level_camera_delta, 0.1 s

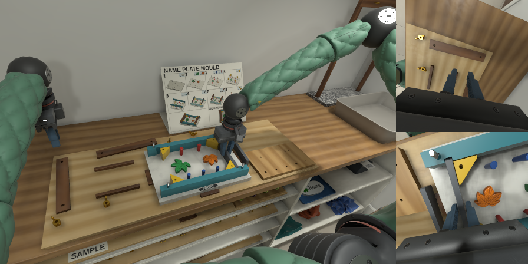R 164 586 656, 0 100 0, -93 0 -37, 19. L -393 467 524, 0 100 0, -46 0 89, 25. Camera 647, 6 60 80, 100 -9 0

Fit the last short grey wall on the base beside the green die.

R500496500500500500507 L500500500
